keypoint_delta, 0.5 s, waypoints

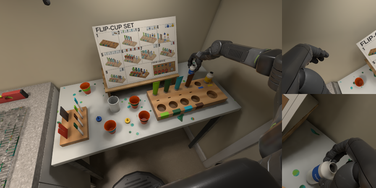R 325 524 640, 0 100 0, -33 0 95, 29, tips 15 24 124, 24 68 126, 6 68 125, -10 40 60, -21 40 55. L -262 105 455, 0 100 0, 29 0 -96, 96, tips 15 12 123, 21 -106 124, 4 -106 125, -13 -107 122, -28 -104 102. Base. Head -17 50. Camera 617, 0 77 63, 100 0 0

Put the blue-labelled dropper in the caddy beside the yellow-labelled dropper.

R517442439494501515504501485t502520494i498489497m499490497r500501497l500501497 L500500499 B500500500 E500500
